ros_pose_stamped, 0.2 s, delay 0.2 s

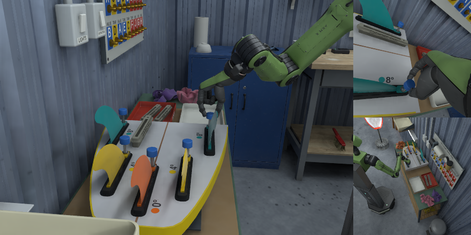R 443 -432 157, 0 0 -100, 20 -98 0, 7, tips 6 32 124, 22 62 125, 7 44 71, -10 42 63. Base. Camera 1127 137 485, -64 -67 -36, -73 69 1
pose: {position: {x: 0.4433, y: -0.4323, z: 0.1570}, orientation: {x: 0.995, y: 0.099, z: 0.001, w: 0.002}}
gripper: {position: 0.0066}
thumb: {thumb_x: 0.0060, thumb_y: 0.0316, thumb_z: 0.1240}
index: {index_x: 0.0223, index_y: 0.0619, index_z: 0.1252}
middle: {middle_x: 0.0066, middle_y: 0.0445, middle_z: 0.0714}
ring: {ring_x: -0.0100, ring_y: 0.0416, ring_z: 0.0629}
base: {forward: 0.0000, left: 0.0000, turn_left: 0.000}

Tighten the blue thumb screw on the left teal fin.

pose: {position: {x: 0.4428, y: -0.4319, z: 0.1571}, orientation: {x: 0.995, y: 0.098, z: 0.001, w: 0.001}}
gripper: {position: 0.0060}
thumb: {thumb_x: 0.0147, thumb_y: 0.0280, thumb_z: 0.1241}
index: {index_x: 0.0155, index_y: 0.0642, index_z: 0.1253}
middle: {middle_x: 0.0066, middle_y: 0.0445, middle_z: 0.0717}
ring: {ring_x: -0.0100, ring_y: 0.0416, ring_z: 0.0639}
